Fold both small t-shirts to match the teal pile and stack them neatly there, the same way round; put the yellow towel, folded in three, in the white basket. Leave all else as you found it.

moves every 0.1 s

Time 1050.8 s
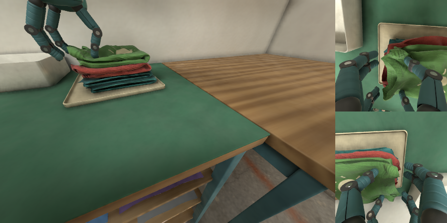C536 R444509327487599511410493456056t500463646i512536646m488536646e521450293 L432509351490599505590507544057t500538645i512464646m488464647e395457287 E500536

L498500499
R499500500
hold
hold
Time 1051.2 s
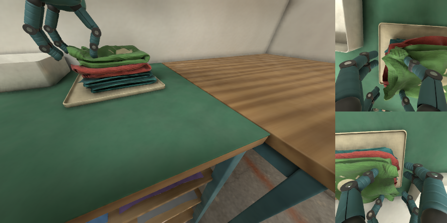C536 R444509326487599511410493456056t500463646i512536646m488536646e521450292 L432509351490599505590507544057t500538645i512464646m488464647e394457287 E500536

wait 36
R500498500 L500498500
R500496500 L500496500
R500493500 L500493500
R499491500 L499491500
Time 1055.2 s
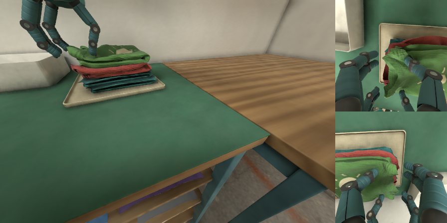C536 R444507326487599511410493456056t500463646i512536646m488536646e521449292 L432507351490599505590507544057t500538645i512464646m488464647e394456287 E500536

R498489499 L498489499
R497488498 L497488499
R497487498 L497487499
R496487499 L496487498
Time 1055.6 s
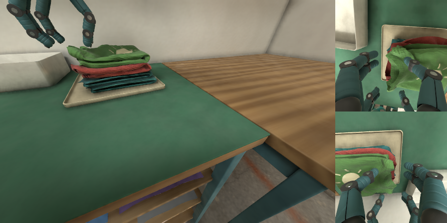C536 R442501326487599511410493456056t500463646i512536646m488536646e519447291 L431502350490599505590507544057t500538645i512464646m488464647e394454287 E500536

R495489499 L496489498
R496492498 L496491498
R497494498 L496494499
R497495499 L497495499
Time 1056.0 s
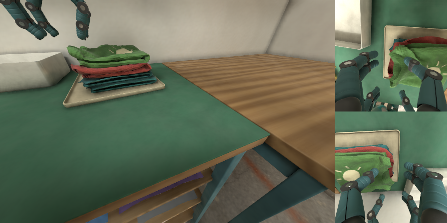C536 R441498325487599511410493456056t500463646i512536646m488536646e517445290 L429498350490599505590507544057t500538645i512464646m488464647e393452286 E500536

hold
R499499500
hold
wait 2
R498501499500500499500 L499501500
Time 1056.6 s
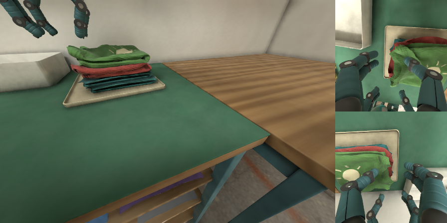C536 R440498325487599511410493456056t500463646i512536646m488536646e516445289 L429498349490599505590507544057t500538645i512464646m488464647e393452285 E500536

R497502497 L497502500500500499500
R495503495500500499500 L494504501
R494504494500500498500 L493505501500500498500
R493505494500500498500 L494507501500500498500
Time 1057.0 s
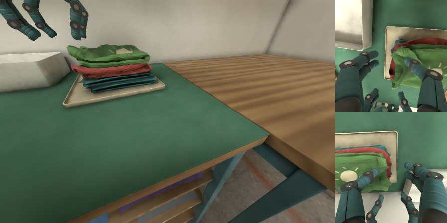C536 R438499323489599511410495456056t500463646i512536646m488536646e513446287 L427499350492600505590505544057t500538645i512464646m488464647e391452285 E500536

R493507494500500498500 L494508500500500498500
R494509496 L495509500
R495510497 L496510499500500499500
R496512498 L497511499
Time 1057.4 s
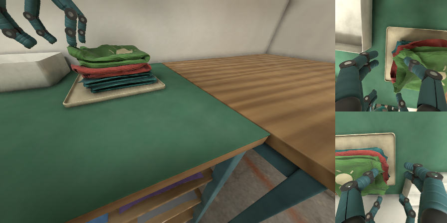C536 R436502321491599511410496456056t500463646i512536646m488536646e510448285 L425503350494600505590504544057t500538645i512464646m488464647e390454283 E500536

R497513499 L497512499
R498513499 L498512500
R497513498 L498512500
R497513498 L499511499
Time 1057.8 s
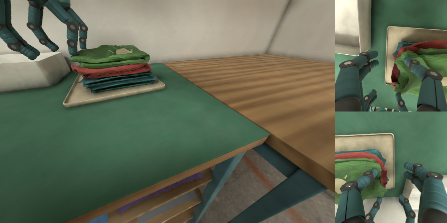C536 R435508321491599511410496456056t500463646i512536646m488536646e509451284 L424508350494600505590503544057t500538645i512464646m488464647e389456283 E500536

R498513499 L499510499
R499511500e497503499 L499509500
R499509500 L499508500
R498506500 L500506500
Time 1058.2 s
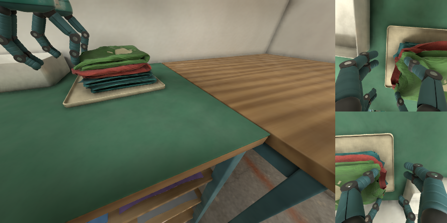C536 R434513320491599511410496456056t500463646i512536646m488536646e508453284 L423512349494600505590503544057t500538645i512464646m488464647e388458282 E500536

R499506499 L500505500
hold
hold
hold
